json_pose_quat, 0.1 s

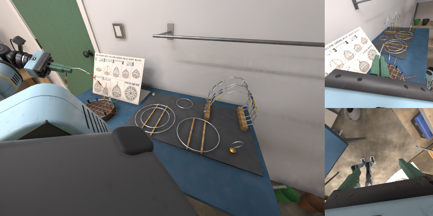R 383 -355 275, -1 0 -100, -1 -100 0, 110. L 123 736 278, 87 -35 -34, -47 -80 -37, 2. Base. Head 54 40. Camera 181 69 467, 45 62 -64, 81 -59 0
{"right": {"position": [0.383, -0.355, 0.275], "rotation": [0.001, -1.000, 0.005, 0.004], "gripper": 0.110}, "left": {"position": [0.123, 0.736, 0.278], "rotation": [0.009, -0.758, 0.314, -0.572], "gripper": 0.002}, "base": [0.000, 0.000, 0.000], "head": [0.944, 0.699]}

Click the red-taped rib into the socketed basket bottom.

{"left": {"position": [0.124, 0.735, 0.275], "gripper": 0.000}, "head": [0.941, 0.699]}
